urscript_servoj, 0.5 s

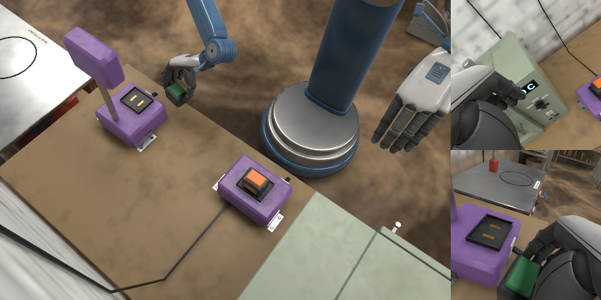R joints 69 43 -96 100 -142 100 -17, 748 -334 131, 37 -2 -93, -5 -100 0, 74, tips 21 22 177, 30 118 178, 5 116 178, -18 113 172, -39 114 155. L joints 59 64 -35 123 64 -94 45, 660 365 502, 0 0 -100, -100 0 0, 136, tips 21 16 175, 30 -148 177, 6 -149 178, -18 -150 173, -40 -147 146. Torso joints 581. Camera 1336 354 1265, -39 -30 -87, -62 78 1
servoj([1.2038, 0.7476, -1.6835, 1.7451, -2.4841, 1.7454, -0.2909]) # right
rq_move(116) # right
set_thumb([0.021, 0.022, 0.177]) # right
set_index([0.030, 0.118, 0.178]) # right
set_middle([0.005, 0.116, 0.178]) # right
set_ring([-0.018, 0.113, 0.172]) # right
set_little([-0.039, 0.114, 0.155]) # right
servoj([1.0295, 1.1213, -0.6133, 2.1478, 1.1200, -1.6425, 0.7790]) # left
rq_move(0) # left
set_thumb([0.021, 0.016, 0.175]) # left
set_index([0.030, -0.148, 0.177]) # left
set_middle([0.006, -0.149, 0.178]) # left
set_ring([-0.018, -0.150, 0.173]) # left
set_little([-0.040, -0.147, 0.146]) # left
set_torso([0.581])

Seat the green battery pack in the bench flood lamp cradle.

servoj([1.2958, 0.8397, -1.6715, 1.6296, -2.4810, 1.5459, -0.5823]) # right
rq_move(144) # right
set_thumb([0.024, 0.057, 0.169]) # right
set_index([0.029, 0.093, 0.175]) # right
set_middle([0.006, 0.105, 0.176]) # right
set_ring([-0.018, 0.110, 0.172]) # right
servoj([1.0297, 1.1207, -0.6140, 2.1470, 1.1188, -1.6425, 0.7782]) # left
